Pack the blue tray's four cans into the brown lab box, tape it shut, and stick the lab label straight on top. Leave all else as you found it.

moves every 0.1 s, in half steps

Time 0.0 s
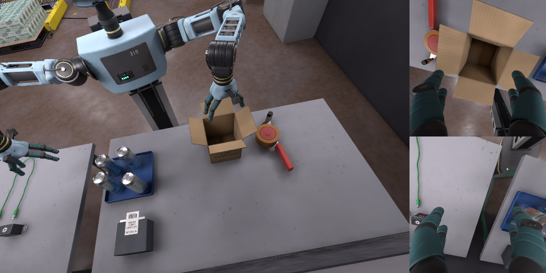C558 R318649325500600500591500542112t519434631i519566631m481566631r481434631e283596393 L504632361500600500409500458112t519566631i519434631m481434631r481566631e516589436

R500498503 L500500503
R500494503 L500496503
R500484503e500488497 L500486503e500486497
R500470503e500472497 L500470503e498470499
R500456503e500458497 L500454503e498456499
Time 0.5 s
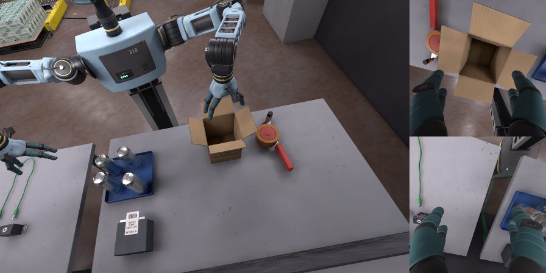C558 R318646325500600500591500542112t519434631i519566631m481566631r481434631e283594393 L504629361500600500409500458112t519566631i519434631m481434631r481566631e516587436

R500442503e500452497 L500442503e498450499
R500436503e500448497 L500436503e497446498
R500440503e500450497 L500440503e498446499
R500446503e500450497 L500444503e498448499
R500448503e500450497 L500448503e498450499
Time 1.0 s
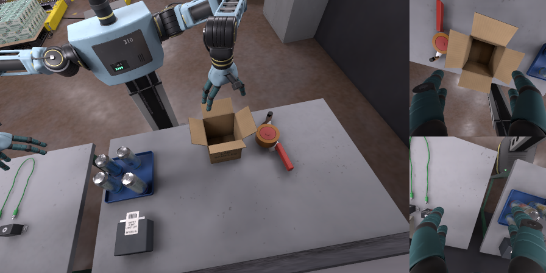C558 R318633325500600500591500542112t519434631i519566631m481566631r481434631e283583393 L504616361500600500409500458112t519566631i519434631m481434631r481566631e516576436

R500450503e500452497 L500452503e500452500
R500450503e500452497 L500452503e501450498
R500448503e500448497 L500448503e501448498
R500444503e501444498 L500444503e500444500
R500444503e501446498 L500444503e498446499
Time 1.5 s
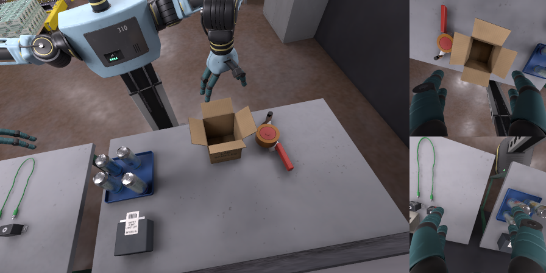C558 R318622325500600500591500542112t519434631i519566631m481566631r481434631e283571393 L504605361500600500409500458112t519566631i519434631m481434631r481566631e516564436

R500448503e501450498 L500448503e498450499
R500452503e500454497 L500454503e500454500
R500460503e500454497 L500462503e503454500
R502474504e500464497 L502476504e503466500
hold
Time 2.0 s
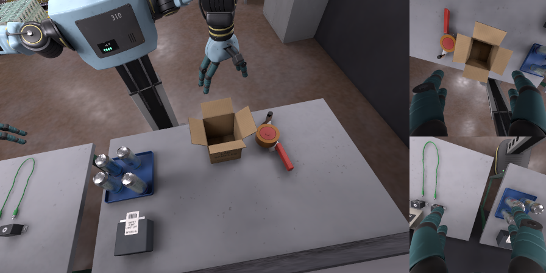C558 R318614325500600500591500542112t519434631i519566631m481566631r481434631e283561393 L504597361500600500409500458112t519566631i519434631m481434631r481566631e516554436

hold
L500498503
hold
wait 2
B500503499
B502510496
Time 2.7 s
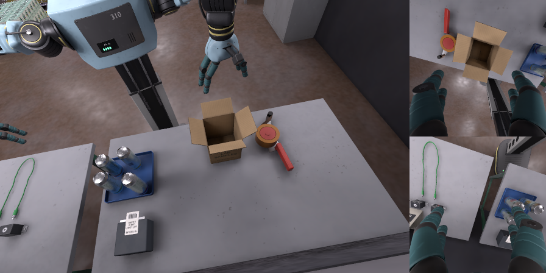C558 R318614325500600500591500542112t519434631i519566631m481566631r481434631e284560393 L504597361500600500409500459112t519566631i519434631m481434631r481566631e517554436

B504519492
B505529487
B507538484
B509546480
R505496504 B510552478
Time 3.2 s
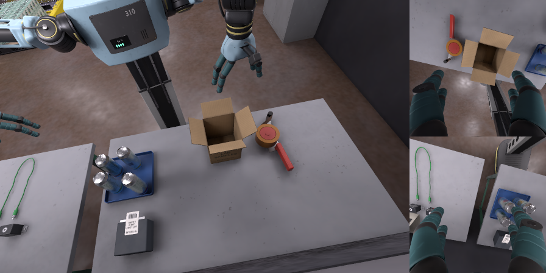C558 R329614333500600500593500537112t519434631i519566631m481566631r481434631e298560403 L517597360500600500407500463112t519566631i519434631m481434631r481566631e533554434

B511557475
B512561474
B513564472
B513565472
B513565472
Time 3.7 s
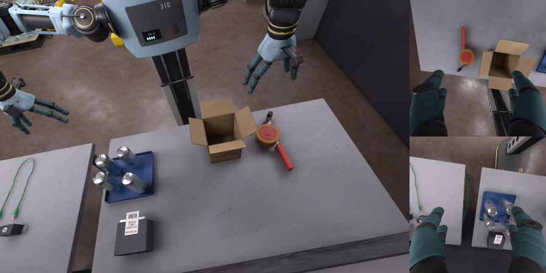C558 R351614347500600500596500527112t519434631i519566631m481566631r481434631e327560420 L540597355500600500404500473112t519566631i519434631m481434631r481566631e564554427

B512563473
B511559475
B510554477
B509547479
B508540483
